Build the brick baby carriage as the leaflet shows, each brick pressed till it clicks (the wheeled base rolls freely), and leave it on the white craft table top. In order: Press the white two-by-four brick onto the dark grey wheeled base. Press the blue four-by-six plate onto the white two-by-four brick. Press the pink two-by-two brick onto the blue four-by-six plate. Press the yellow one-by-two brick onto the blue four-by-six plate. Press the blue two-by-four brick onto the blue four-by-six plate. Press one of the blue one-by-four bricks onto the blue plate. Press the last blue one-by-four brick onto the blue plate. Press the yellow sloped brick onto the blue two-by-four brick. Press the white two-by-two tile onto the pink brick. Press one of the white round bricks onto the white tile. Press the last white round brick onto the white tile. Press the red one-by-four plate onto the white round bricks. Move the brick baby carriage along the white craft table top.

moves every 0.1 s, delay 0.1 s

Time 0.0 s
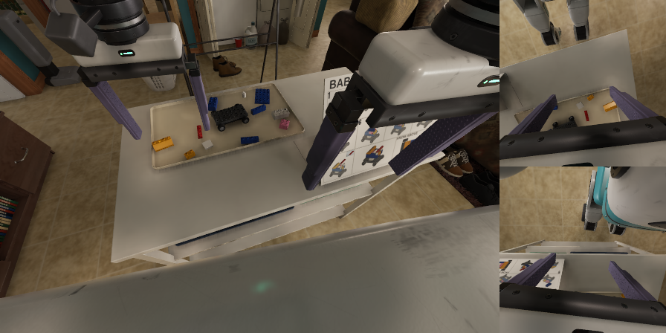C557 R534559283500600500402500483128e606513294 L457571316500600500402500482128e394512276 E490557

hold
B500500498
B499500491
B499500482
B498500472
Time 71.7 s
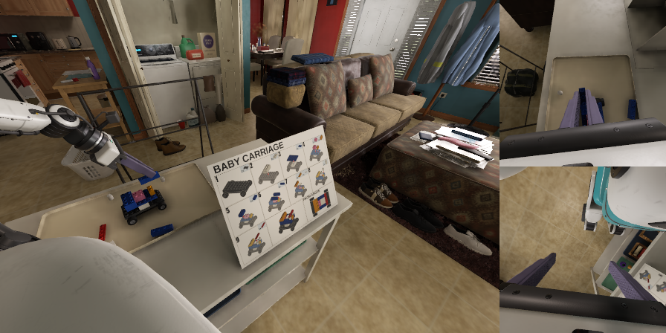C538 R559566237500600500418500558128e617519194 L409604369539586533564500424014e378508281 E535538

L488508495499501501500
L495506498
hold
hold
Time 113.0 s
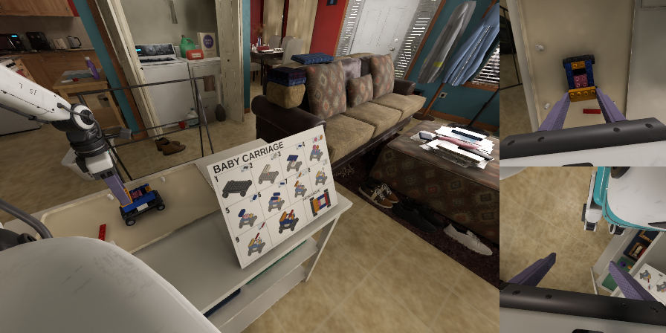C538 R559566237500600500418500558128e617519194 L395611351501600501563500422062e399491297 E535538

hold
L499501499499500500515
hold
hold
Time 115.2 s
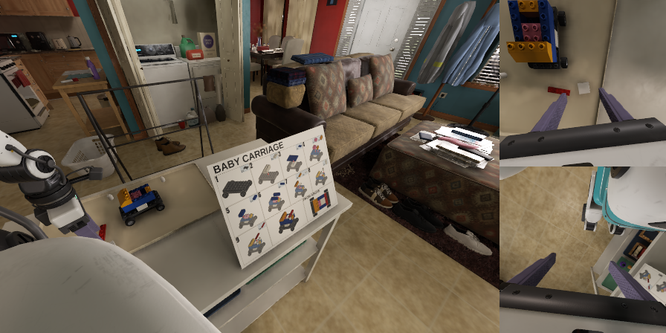C538 R559566237500600500418500558128e617519194 L390622318500600501574500433077e398486288 E535538

hold
hold
hold
L500499500500499500466
hold
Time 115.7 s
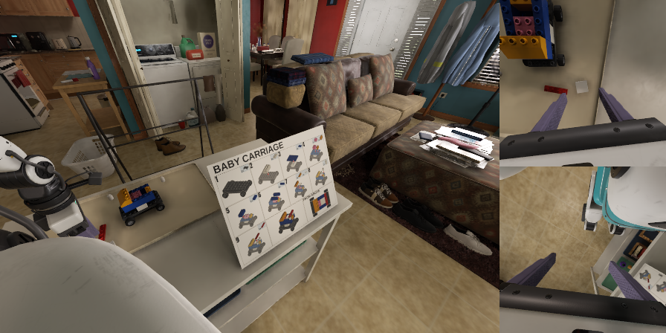C538 R559566237500600501418500558128e617519194 L390624317500600501574500432077e397487289 E535538

L500500500
hold
hold
hold
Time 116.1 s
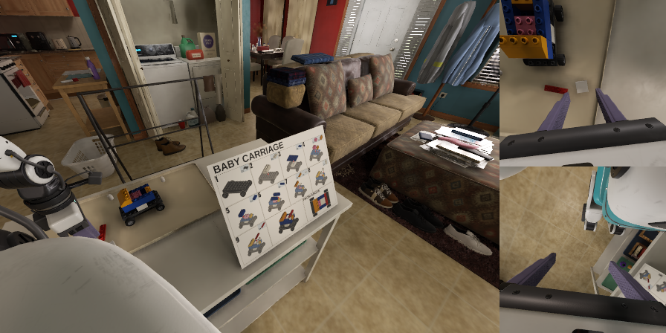C538 R559566237500600501418500558128e617519194 L390624317500600501574500433043e397487289 E535538

hold
hold
L500506500
L499516501499500500500
L499521501
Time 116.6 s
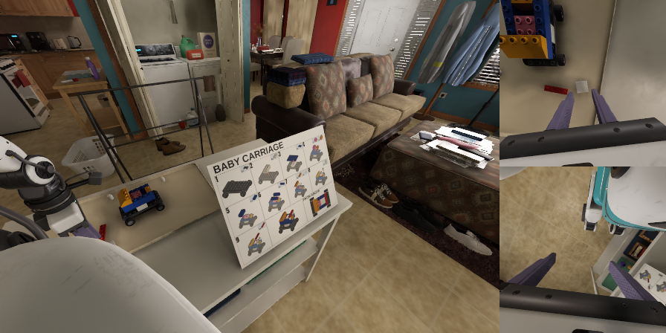C538 R559566237500600501418500558128e617519194 L390626317500600500574500433043e396489292 E535538

L499518500
L500511500500499501500
hold
L500501500500500500500
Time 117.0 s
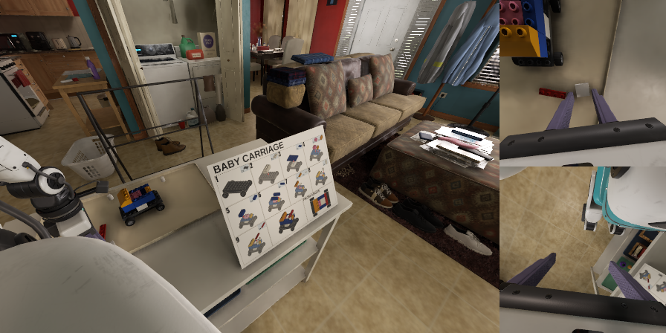C538 R559566237500600501418500558128e617519194 L390632317500600499575500434043e396493296 E535538

hold
hold
L501500500500500500460
L501500500500500500460
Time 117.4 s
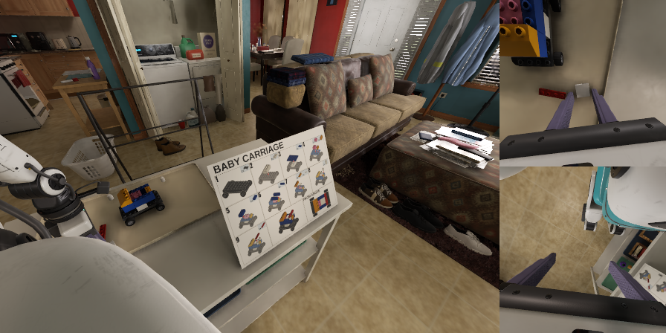C538 R559566237500600501418500558128e617519194 L390632317500600499575500434043e396493296 E535538

L500500500500500500460
hold
hold
L500500500500500500469
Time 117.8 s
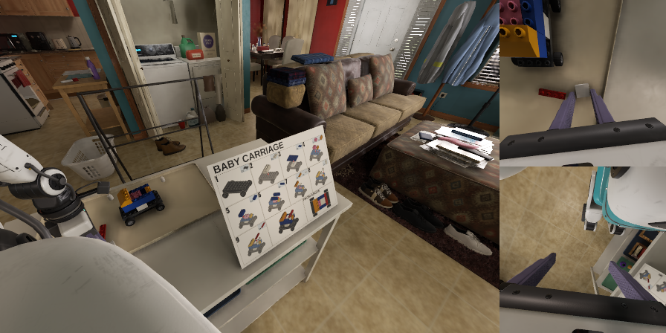C538 R559566237500600501418500558128e617519194 L390632317500600500575500434031e396493296 E535538

hold
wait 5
L500489500
L500476500500501500500
L500460500500502500500
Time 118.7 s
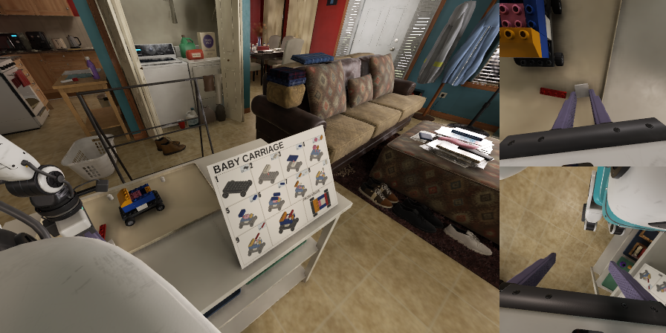C538 R559566237500600500418500558128e617519194 L390627317500600500574500433031e397489292 E535538

L500451500500503500500
L501456501500503499500
L503466503500503499500e487497454
L502473506499503500500e467516447
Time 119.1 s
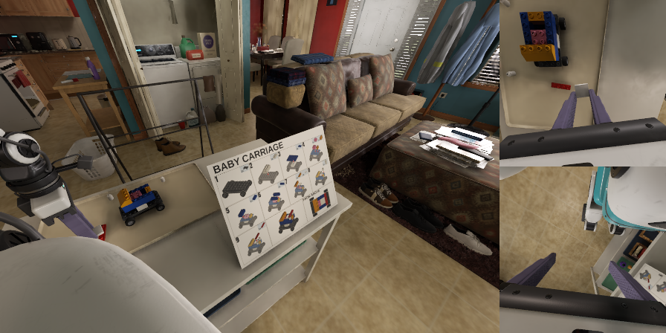C538 R559566237500600500418500558128e617519194 L390611318500600500572500430031e400481280 E535538

L503480521500503500500e467524472
L508489540500503500500e480521510
L514497553500504500500
L516500558500504500500
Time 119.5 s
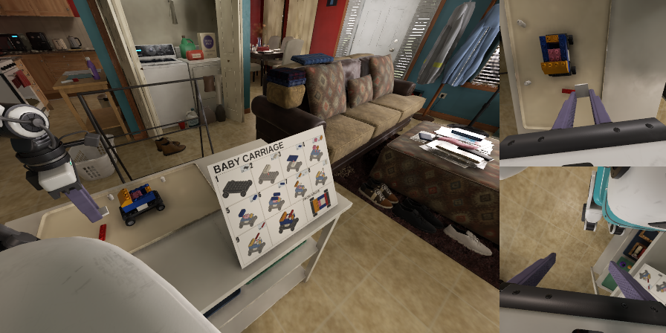C538 R559566237500600501418500558128e617519194 L393603330500600500568500427031e388488269 E535538

L514501554501504500500
L512503545501504500500
L508506532
L505508519501501500500
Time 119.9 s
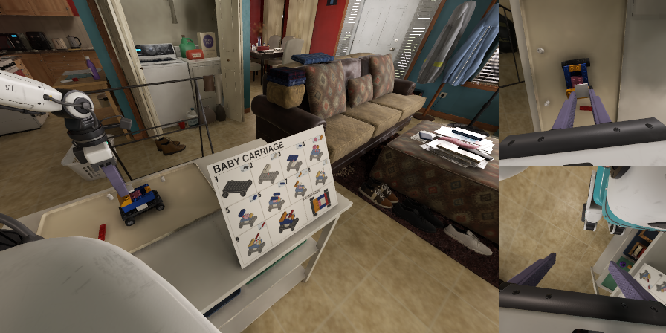C538 R559566237500600501418500558128e617519194 L399604352500600499564499423031e387498289 E535538

L502506508
L500503502
hold
hold
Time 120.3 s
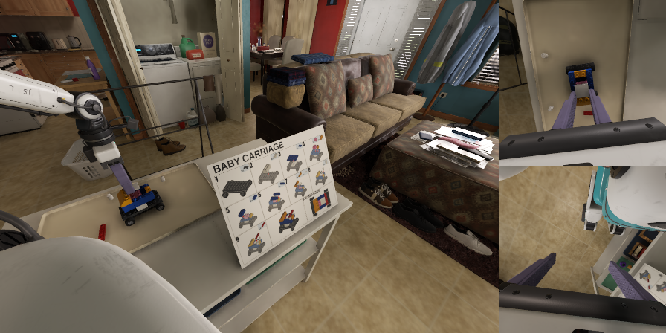C538 R559566237500600501418500558128e617519194 L399606354500600500564500423031e387500291 E535538

L503506503503501496500
L506512505506501493500
L504512503507501491500
L501508501507500492500
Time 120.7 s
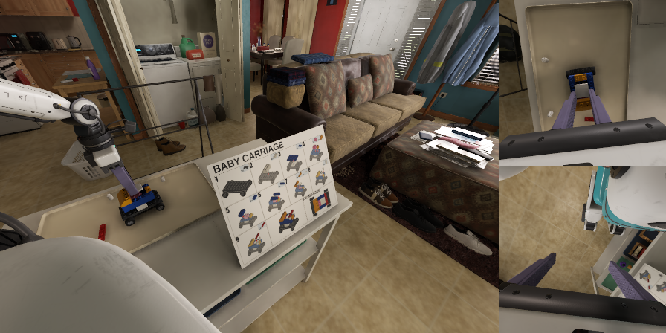C538 R559566237500600500418500558128e617519194 L401609356507600506563500422031e385501290 E535538

L500505500504500495500
L500504500
L501504501
L501503501
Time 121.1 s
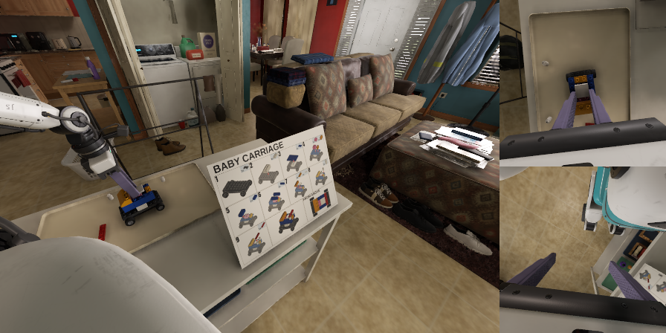C538 R559566237500600500418500558128e617519194 L401612356513599510562500422031e382504287 E535538

L502501502
L502501502
L501502501497500504500
L500502500493500509500
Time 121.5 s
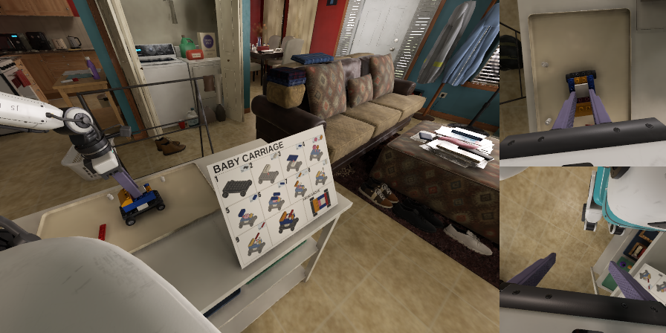C538 R559566237500600501418500558128e617519194 L402612356513599510563500422031e382504288 E535538

L500503500492500509500
L500504501494500507500
L499504500497500504500
hold
